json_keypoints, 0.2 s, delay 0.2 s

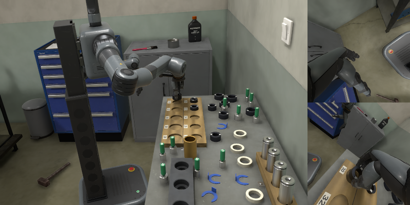R 412 -194 916, 0 0 -100, 34 94 0, 43, tips 17 16 124, 26 74 124, 6 76 124, -13 42 57. L 239 316 776, -62 9 -78, -78 -5 62, 96, tips 17 13 122, 29 -106 123, 6 -107 125, -18 -107 121. Base. Camera -12 -1564 1543, 19 89 -42, 97 -24 -8
{"right": {"points": [411.7, -194.9, 1036.4, 400.9, -224.0, 916.3, 422.2, -164.9, 916.5], "thumb": [16.7, 15.8, 123.5], "index": [26.0, 74.4, 124.4], "middle": [5.6, 75.8, 124.4], "ring": [-13.5, 42.1, 57.0]}, "left": {"points": [313.7, 305.2, 869.1, 193.6, 312.6, 811.9, 284.2, 318.6, 739.8], "thumb": [16.9, 12.7, 122.0], "index": [29.1, -106.0, 123.5], "middle": [5.6, -106.9, 124.6], "ring": [-18.0, -107.0, 121.0]}, "base": [0.0, 0.0, 0.000]}

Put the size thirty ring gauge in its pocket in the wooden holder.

{"right": {"points": [411.3, -194.2, 1029.3, 403.0, -216.4, 909.2, 419.3, -171.3, 909.4], "thumb": [18.7, 37.8, 119.5], "index": [25.1, 62.9, 122.4], "middle": [5.6, 64.2, 121.4], "ring": [-13.3, 41.7, 57.3]}, "left": {"points": [313.5, 305.4, 869.1, 193.3, 312.7, 811.8, 284.0, 318.7, 739.8]}}
